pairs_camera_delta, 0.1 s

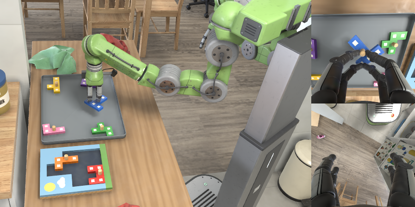R 306 -319 1927, -12 77 63, -73 36 -58, 126, tips 18 -74 147, 18 74 147, -18 74 147, -18 -74 147. L -256 -24 1497, -12 76 63, 19 64 -74, 8, tips 18 10 147, 18 -13 147, -18 -6 145, -18 4 145. Base. Camera 1051, 12 -77 -63

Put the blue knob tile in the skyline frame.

R: position x=+0 y=+0 z=+0 rotation rx=+0.0 ry=+0.0 rz=+0.0 | L: position x=-5 y=+20 z=-26 rotation rx=-1.7 ry=+11.2 rz=+9.1 grip=-8 thumb thumb_x=+0 thumb_y=-19 thumb_z=-10 index index_x=+0 index_y=+29 index_z=-15 middle middle_x=+0 middle_y=+23 middle_z=-13 ring ring_x=+0 ring_y=-23 ring_z=-14 | base forward=+0 left=+0 turn_left=+0.0
